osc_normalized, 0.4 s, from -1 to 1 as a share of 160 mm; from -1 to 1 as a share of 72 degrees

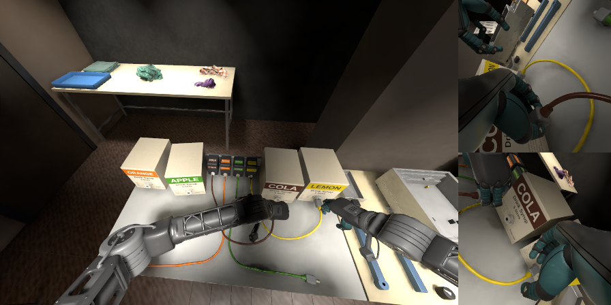R 437 -370 180, 8 -19 -98, 91 42 -1, 41, tips 16 19 124, 23 75 125, 6 75 125, -10 40 66. L 479 -175 112, 39 0 -92, 2 100 1, 20, tips 14 -29 124, 24 -63 126, 6 -64 125, -10 -43 56. Base. Camera 238 2 763, 66 1 -75, 2 -100 0

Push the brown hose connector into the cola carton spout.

[0.000, 0.000, 0.000, 0.000, 0.000, 0.000, 0.15, 0.000, 0.000, 0.000, 0.000, 0.000, 0.000, 0.000, 0.000, 0.000, 0.000, 0.000, 0.000, 0.006, -0.302, -0.154, -0.006, -0.001, -0.062, 0.89, 0.000, 0.000, 0.000, 0.000, 0.000, 0.000, 0.000, 0.000, 0.000, 0.000, 0.000, 0.000, 0.000, 0.000, 0.000]
